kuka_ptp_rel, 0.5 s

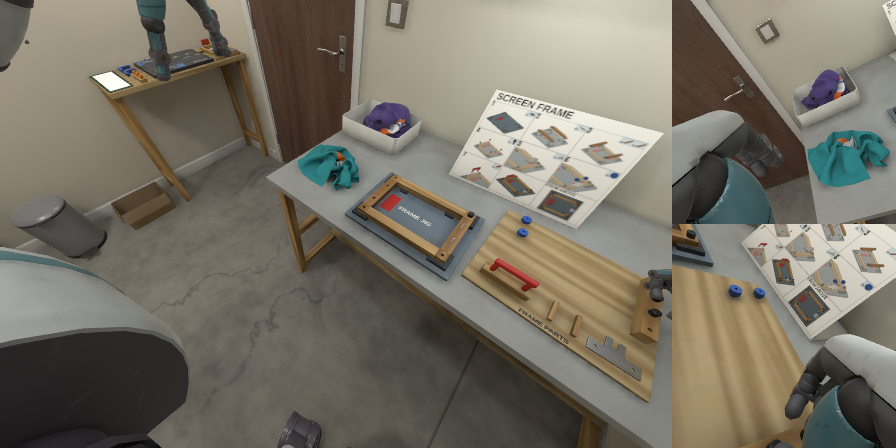R joints 77 78 -63 91 95 -43 -22, 704 -540 62, 0 0 -100, 89 46 0, 14, tips 24 34 134, 26 82 135, 9 54 93. L joints 36 79 28 119 82 -95 24, 541 517 446, 0 0 -100, -100 0 0, 119, tips 21 13 152, 30 -130 154, 6 -130 154. Torso joints 451. Base. Camera 197 34 601, 55 29 -78, 46 -89 0

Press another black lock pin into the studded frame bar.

R: PTP_REL {A1 -0.48, A2 0.16, A3 0.08, A4 -0.61, A5 0.90, A6 0.34, A7 -1.24}
R: GRIP(13.4)
L: PTP_REL {A1 0.02, A2 -0.01, A3 0.06, A4 0.09, A5 0.01, A6 -0.07, A7 0.07}
